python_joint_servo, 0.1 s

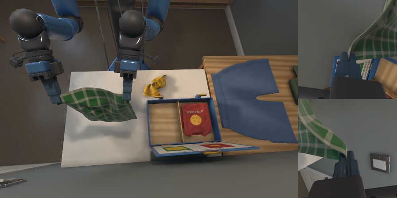R joints 2 10 131 9 -89 -91, 580 -193 457, 78 14 -61, 61 0 79, 2. L joints -25 14 126 -12 -88 -74, 578 34 458, 78 -13 -61, -61 0 -79, 2. Torso joints 837. Base. Camera 751 64 947, -31 9 -95, 6 100 7
right.servo_j([0.027, 0.168, 2.294, 0.162, -1.554, -1.592])
right.gripper.move(0.002)
left.servo_j([-0.439, 0.240, 2.191, -0.215, -1.533, -1.288])
left.gripper.move(0.002)
torso.move(0.837)
base.move(0.000, 0.000, 0.000)

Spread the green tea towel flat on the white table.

right.servo_j([0.029, 0.183, 2.275, 0.164, -1.552, -1.595])
right.gripper.move(0.000)
left.servo_j([-0.429, 0.250, 2.172, -0.208, -1.523, -1.293])
left.gripper.move(0.000)
